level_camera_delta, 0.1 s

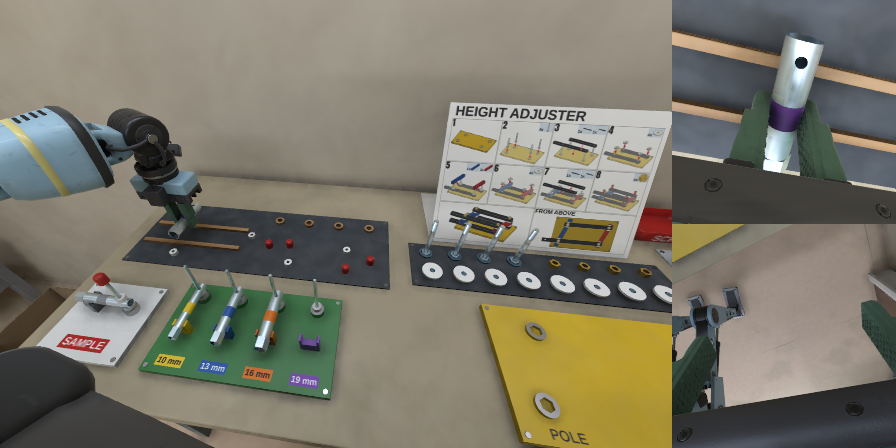R 533 149 -63, 0 100 0, 95 0 -32, 110. L -344 400 444, 0 100 0, 99 0 -13, 21. Base. Head 18 43. Camera 1247, 0 68 74, 100 0 0

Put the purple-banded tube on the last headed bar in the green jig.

R500500500 L535477473500500500479 B500500500 E499500
